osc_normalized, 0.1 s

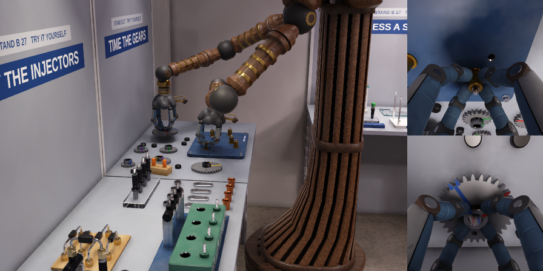R 732 -129 68, 0 0 -100, 71 70 0, 31, tips 0 -25 177, 27 -1 178, 0 26 177, -25 0 177. L 487 45 45, 19 0 -98, -70 70 -14, 20, tips 0 20 177, 20 0 178, 0 -19 177, -20 0 178. Base. Camera 162 2208 742, 15 -95 -29, -99 -15 0

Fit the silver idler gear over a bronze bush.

[-0.089, -0.017, 0.077, 0.001, 0.000, -0.030, 0.83, 0.000, 0.000, 0.000, 0.000, 0.000, 0.000, 0.000, 0.000, 0.000, 0.000, 0.000, 0.000, 0.010, 0.009, 0.061, 0.000, 0.004, 0.001, 0.77, 0.000, 0.011, -0.004, 0.000, 0.000, 0.000, 0.000, -0.010, 0.000, -0.010, 0.000, 0.000, 0.000, 0.000, 0.000]
